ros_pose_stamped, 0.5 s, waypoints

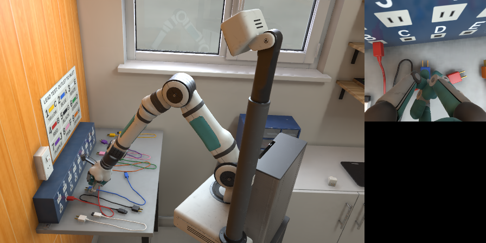R 629 230 31, 46 28 -84, -28 -85 -44, 22, tips 0 24 108, -22 9 82, 14 20 147, 4 -8 129, -23 -7 146. Base. Camera -285 825 944, 51 -71 -48, -80 -60 5
pose: {position: {x: 0.6287, y: 0.2302, z: 0.0315}, orientation: {x: -0.941, y: 0.191, z: -0.206, w: 0.191}}
gripper: {position: 0.0218}
thumb: {thumb_x: 0.0000, thumb_y: 0.0237, thumb_z: 0.1082}
index: {index_x: -0.0223, index_y: 0.0092, index_z: 0.0816}
middle: {middle_x: 0.0142, middle_y: 0.0197, middle_z: 0.1466}
ring: {ring_x: 0.0043, ring_y: -0.0077, ring_z: 0.1286}
little: {little_x: -0.0232, little_y: -0.0075, little_z: 0.1464}
base: {forward: 0.0000, left: 0.0000, turn_left: 0.000}

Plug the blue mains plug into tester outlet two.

pose: {position: {x: 0.6303, y: 0.2306, z: 0.0195}, orientation: {x: -0.939, y: 0.193, z: -0.207, w: 0.193}}
gripper: {position: 0.0286}
thumb: {thumb_x: 0.0000, thumb_y: 0.0282, thumb_z: 0.1004}
index: {index_x: -0.0195, index_y: 0.0069, index_z: 0.0936}
middle: {middle_x: 0.0141, middle_y: 0.0196, middle_z: 0.1466}
ring: {ring_x: 0.0090, ring_y: -0.0118, ring_z: 0.1219}
little: {little_x: -0.0234, little_y: -0.0071, little_z: 0.1464}
base: {forward: 0.0001, left: -0.0001, turn_left: 0.000}
